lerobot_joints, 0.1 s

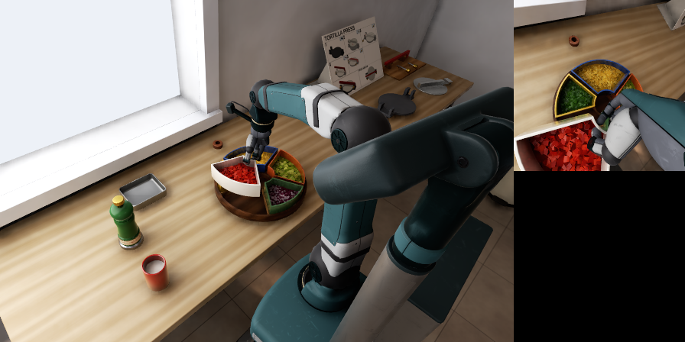R joints 20 3 112 65 54, 433 -97 946, -16 58 -80, 22 -77 -60, 1, tips 18 34 107, 19 55 106, 6 45 63. Torso joints 476. Camera -64 457 1645, 46 -55 -69, -72 -69 7
{"j1.pos": 19.9, "j2.pos": 2.7, "j3.pos": 112.4, "j4.pos": 64.8, "j5.pos": 54.2, "grip.pos": 1, "thumb_x.pos": 18.0, "thumb_y.pos": 33.5, "thumb_z.pos": 107.2, "index_x.pos": 18.9, "index_y.pos": 54.9, "index_z.pos": 106.3, "middle_x.pos": 6.5, "middle_y.pos": 44.6, "middle_z.pos": 63.0, "t1.pos": 476.4}

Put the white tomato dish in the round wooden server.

{"j1.pos": 23.7, "j2.pos": 4.7, "j3.pos": 115.7, "j4.pos": 59.5, "j5.pos": 49.4, "grip.pos": 0, "thumb_x.pos": 18.8, "thumb_y.pos": 41.0, "thumb_z.pos": 101.6, "index_x.pos": 19.3, "index_y.pos": 50.8, "index_z.pos": 105.3, "middle_x.pos": 6.5, "middle_y.pos": 44.6, "middle_z.pos": 63.0, "t1.pos": 476.6}
